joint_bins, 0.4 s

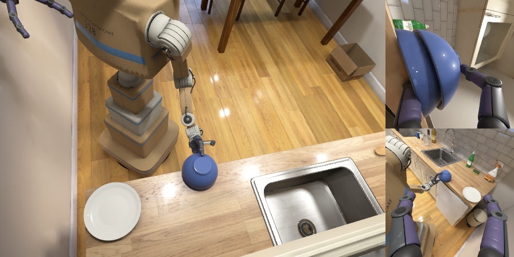R joints 109 37 -59 122 -48 21 -160, 281 12 1344, 2 90 -43, 99 5 14, 126, tips 0 -74 146, 0 74 147. L joints -21 -2 38 77 16 65 -156, 234 568 972, 66 48 57, -47 -33 82, 34, tips 0 27 146, 0 -24 146. Torso joints 559. Camera 571 613 1788, -47 -16 -87, -52 85 12

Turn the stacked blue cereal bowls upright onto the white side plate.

128 128 128 128 128 128 128 255 128 128 128 128 128 128 127 128 127 133 128 124 128 77 128 128 128 128 128 128 128
